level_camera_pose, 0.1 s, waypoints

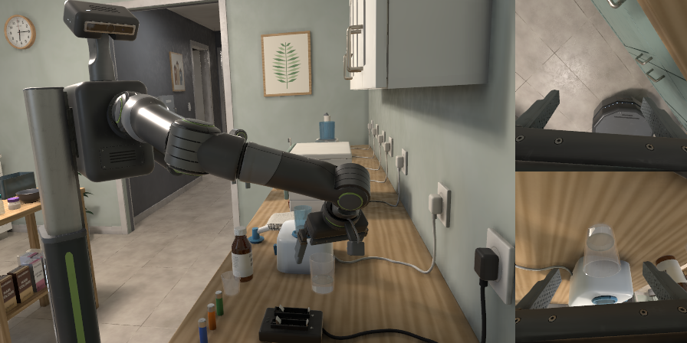R 127 339 800, -13 82 56, -97 0 -24, 110. L -96 383 1721, 0 100 0, 55 0 -83, 110. Camera 432, -1 19 98, 100 5 0
R532585450487582556403500476110 L476596680500600500555500417110

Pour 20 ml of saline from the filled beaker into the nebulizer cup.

R533572446486582555403500476110
